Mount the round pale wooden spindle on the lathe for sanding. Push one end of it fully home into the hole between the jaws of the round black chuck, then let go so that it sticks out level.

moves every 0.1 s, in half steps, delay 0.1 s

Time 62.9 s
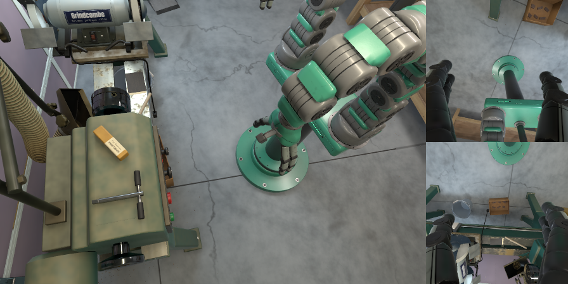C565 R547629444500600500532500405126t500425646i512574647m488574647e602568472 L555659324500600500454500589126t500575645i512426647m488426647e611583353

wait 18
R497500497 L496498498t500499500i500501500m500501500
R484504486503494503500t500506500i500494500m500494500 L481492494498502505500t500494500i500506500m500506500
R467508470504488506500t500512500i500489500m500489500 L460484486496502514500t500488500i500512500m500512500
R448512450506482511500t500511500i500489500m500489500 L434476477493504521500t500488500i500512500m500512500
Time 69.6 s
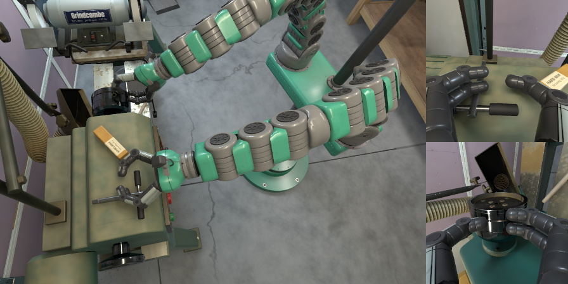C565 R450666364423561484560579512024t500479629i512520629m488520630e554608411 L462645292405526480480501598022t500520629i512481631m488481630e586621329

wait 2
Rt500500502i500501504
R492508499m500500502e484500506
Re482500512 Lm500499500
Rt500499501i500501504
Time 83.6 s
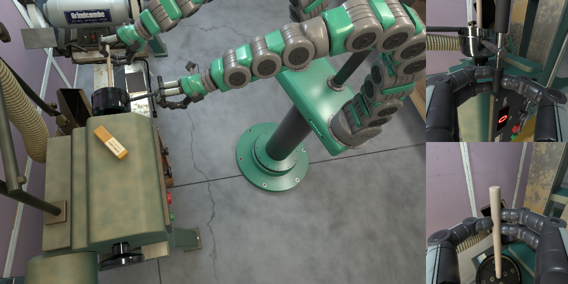C565 R430675405422558474556582514007t500487629i512511631m488510630e535609450 L479666357417555485553584513008t500513629i512489630m488488630e593600375

L499498502500502500500
hold
L497500501
hold
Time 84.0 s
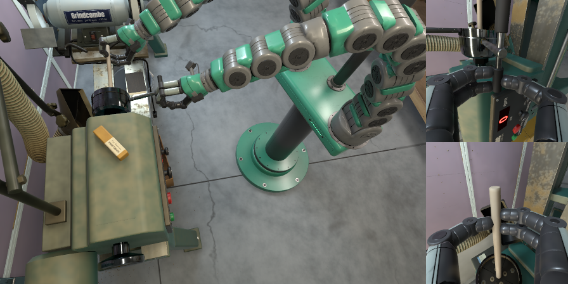C565 R430675405422558474556582514007t500487629i512511631m488510630e535609450 L478666358417555486553584512008t500513629i512489630m488488630e593600375

L500500500
hold
hold
L501500498501500498500
hold
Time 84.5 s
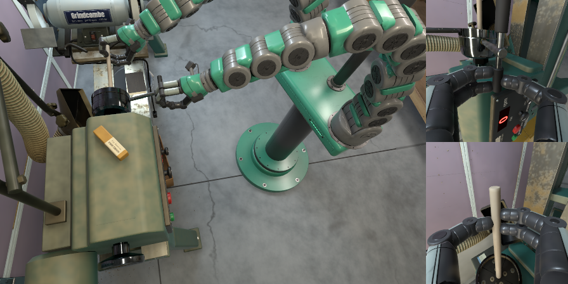C565 R430675405422558474556582514007t500487629i512511631m488510630e535609450 L478666358418555486554584512008t500513629i512489630m488488630e593600374

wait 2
L500500500
hold
L498502499
Rm500491495 L496502500
L496502500
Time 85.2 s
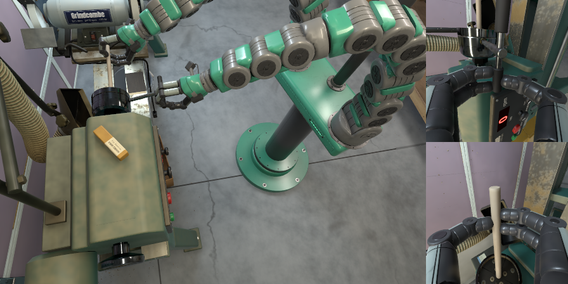C565 R430675405422558474556582514007t500487629i512511631m488510630e535609450 L478666357418555486554583512008t500513629i512489630m488488630e592600374

L496502498
L495500498
L492500499
hold
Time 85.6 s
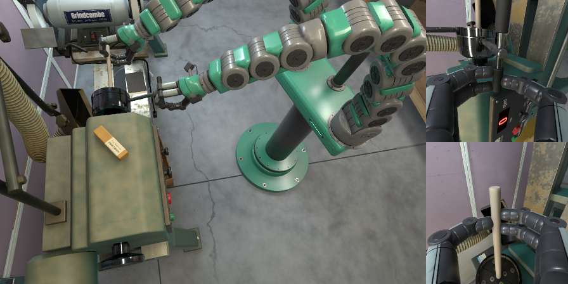C565 R430675405422558474556582514007t500487629i512511631m488510630e535609449 L477666357418555486554583512008t500513628i512489630m488488630e591600374

hold
hold
hold
L502498501
L505498502500498500500
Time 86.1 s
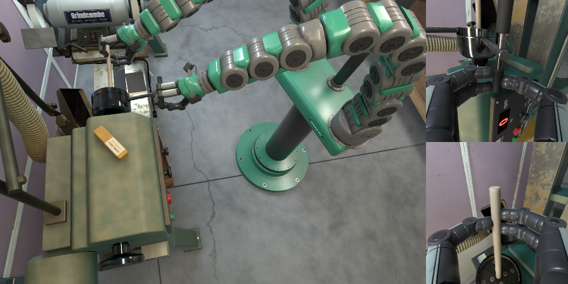C565 R430675405422558474556582514007t500487629i512511631m488510630e535609450 L477666357418555486554583512008t500514628i512489630m488488630e591600374

L505496502498492499500
L503496503496488498500
L501496503
hold
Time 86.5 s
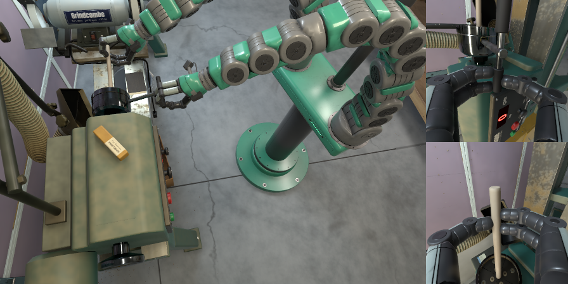C565 R430675405422558474556582514007t500487629i512511631m488510630e535609450 L478666358419556481554583514008t500514629i512489630m488488630e591600380

hold
hold
Ri500493497 L501500498502504501500
L500500496504508502500
L500500496503508499500
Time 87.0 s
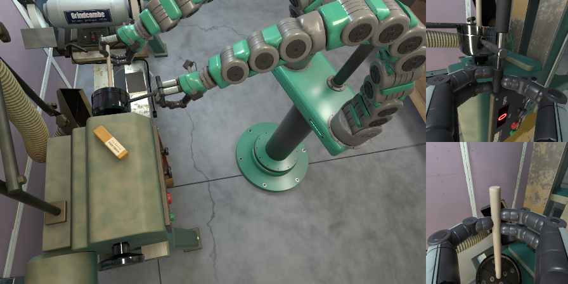C565 R430675405422558474556582514007t500487629i512511631m488510630e535609450 L478666357419555483554583514008t500514629i512489630m488489630e592600377

hold
hold
hold
L500500500
L499502502502502501500
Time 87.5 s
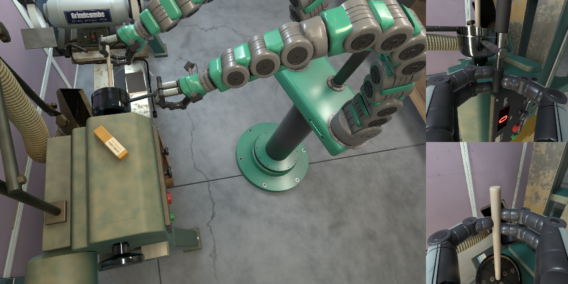C565 R430675405422558474556582514007t500487629i512511631m488510630e535609450 L478666357419556485555583513008t500514629i512489630m488489630e592600375

hold
L498500499
L498500499
L498500499
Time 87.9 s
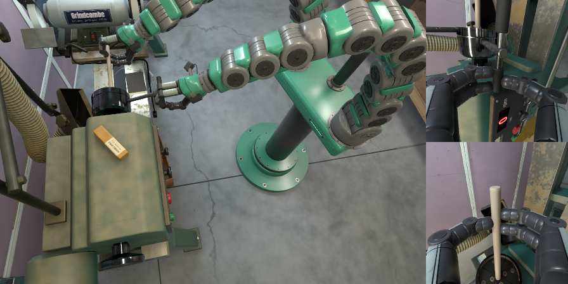C565 R430675405422558474556582514007t500487629i512511631m488510630e535609450 L478666357418556486555583513008t500514629i512489630m488489630e592600374

L497500501
hold
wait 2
L499500497
hold
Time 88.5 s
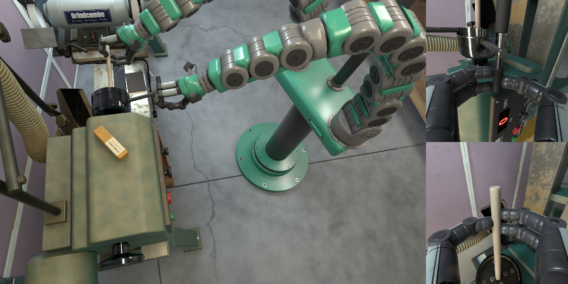C565 R430675405422558474556582514007t500487629i512511631m488510630e535609450 L477666357418556486555583513008t500514629i512489630m488489630e591600373

L496502498
L496502500
L494502499
L494500499
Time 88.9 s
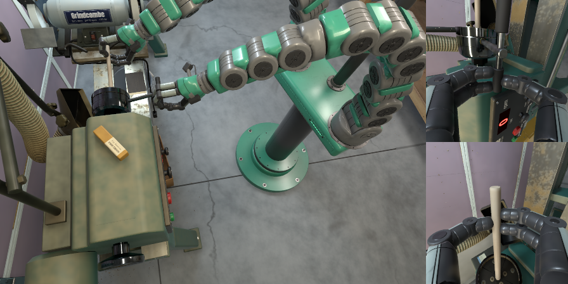C565 R430675405422558474556582514007t500487629i512511631m488510630e535609450 L477667357418556486555583513008t500514629i512489630m488489630e590601373

hold
hold
hold
R501500498 L502506501515496505500
